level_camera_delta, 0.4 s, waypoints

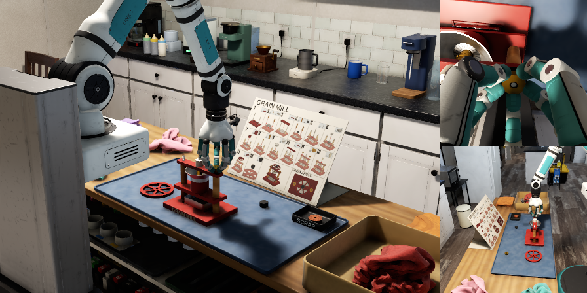R -10 626 1573, 0 100 0, -5 0 -100, 21, tips 0 -18 145, 18 -6 147, 11 15 146, -11 15 146, -17 -6 146. Base. Camera 804, 0 34 94, 100 0 0

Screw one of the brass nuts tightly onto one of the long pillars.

R500501501501504500503t500499500i501499500m501502500r500501500l499499500 B500500500
